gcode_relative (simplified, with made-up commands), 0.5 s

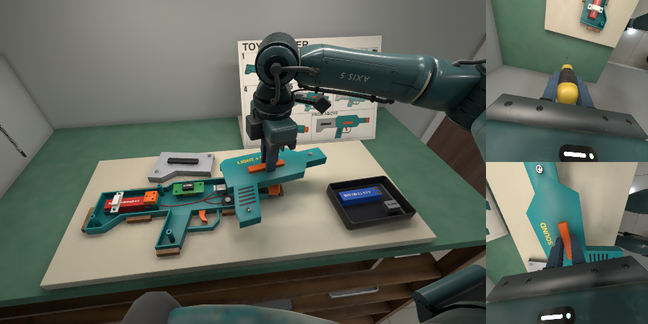R 426 -193 126, -1 -1 -100, -100 3 1, 15. L 586 277 300, 1 0 -100, -98 21 -1, 29. Base. Head -19 43. Camera 108 -27 459, 69 -24 -68, -33 -95 0

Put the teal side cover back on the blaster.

T1 G91 G1 X13.0 Y94.6 Z-20.8 A0.1 B-0.1 C-8.6 S0.0
T2 G91 G1 X0.0 Y0.0 Z0.0 A0.0 B0.0 C0.0 S0.4
